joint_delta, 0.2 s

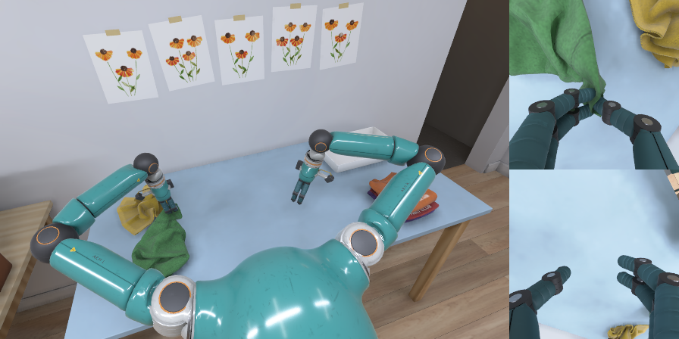R joints 148 98 -91 130 116 -82 -74, 406 -221 177, 14 18 -97, -73 68 2, 57, tips 0 -38 146, 12 37 146, -12 36 147. L joints 132 85 -83 107 -75 83 58, 535 237 151, 18 -10 -98, 98 11 17, 0, tips 0 6 143, 12 -6 144, -12 -6 145. Torso joints 324. Base. Camera -246 116 843, 77 -20 -60, -30 -95 -6

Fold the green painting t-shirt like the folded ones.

R495526503517499527488502t500499500i500501500m500500500 L535502509498516512504500t500474482i500519490m500521489 B500500500
